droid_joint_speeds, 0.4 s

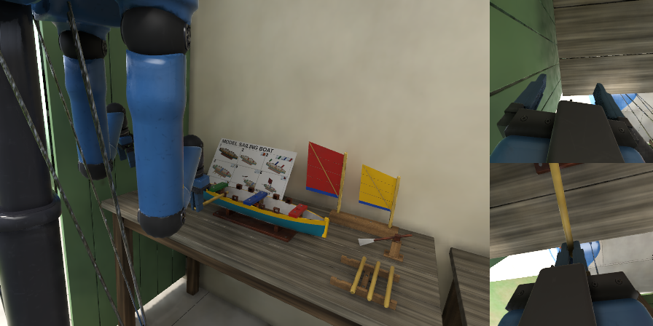R joints -45 -2 115 -5 -104 29, 352 32 115, 17 4 -98, 25 -97 0, 11. L joints 57 0 124 9 -113 -52, 304 501 173, 22 7 -97, 1 -100 -7, 94. Torso joints 764. Base. Camera -177 -715 529, 68 68 -26, 72 -69 7

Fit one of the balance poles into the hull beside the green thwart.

[0.18, 0.32, -0.37, 0.03, 0.07, -0.16, 1.00, 0.00, 0.00, 0.01, 0.00, 0.00, 0.00, 0.00, 0.000, 0.000, 0.000, 0.000]
